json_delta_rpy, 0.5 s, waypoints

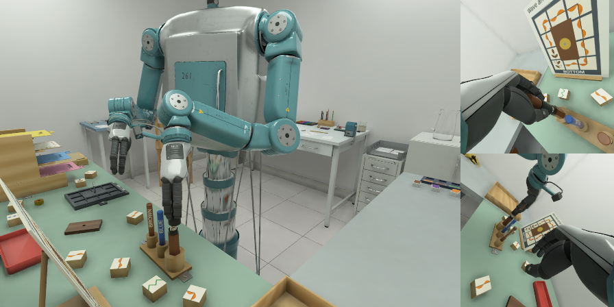R 376 -79 172, 31 17 -93, 64 69 34, 28, tips 15 25 125, 21 68 125, 4 69 125. L 439 167 150, 1 0 -100, -72 -69 0, 19, tips 15 -29 124, 24 -62 125, 7 -64 125. Base. Camera 803 512 417, -83 -48 -28, -50 87 1

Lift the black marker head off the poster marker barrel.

{"right": {"position": {"x": 1.9, "y": 11.2, "z": -0.7}, "rotation": {"roll": -1.5, "pitch": -0.8, "yaw": 0.8}, "grip": 0.29, "thumb": {"thumb_x": -0.1, "thumb_y": 0.3, "thumb_z": 0.1}, "index": {"index_x": 0.0, "index_y": 0.2, "index_z": 0.2}, "middle": {"middle_x": 0.0, "middle_y": -0.6, "middle_z": -0.1}}, "left": {"position": {"x": -1.4, "y": 9.1, "z": 20.5}, "rotation": {"roll": 0.0, "pitch": 0.0, "yaw": -10.2}, "grip": 0.05, "thumb": {"thumb_x": 1.6, "thumb_y": -17.4, "thumb_z": -5.1}, "index": {"index_x": -1.5, "index_y": 7.7, "index_z": -2.4}, "middle": {"middle_x": -0.5, "middle_y": 9.5, "middle_z": -3.6}}, "base": {"forward": -0.6, "left": 0.3, "turn_left": 0.0}}
